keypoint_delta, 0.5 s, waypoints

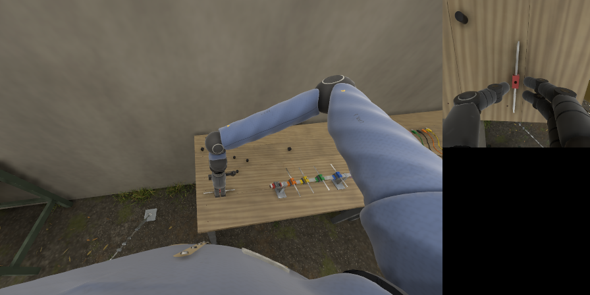R -14 778 353, 0 100 1, 12 0 -99, 26, tips 0 -25 176, 15 23 178, -15 24 178. Base. Camera 834, 0 77 64, 100 0 0

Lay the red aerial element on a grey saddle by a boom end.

R501515501501501496500501505t500500500i500500500m500499500 B500500500
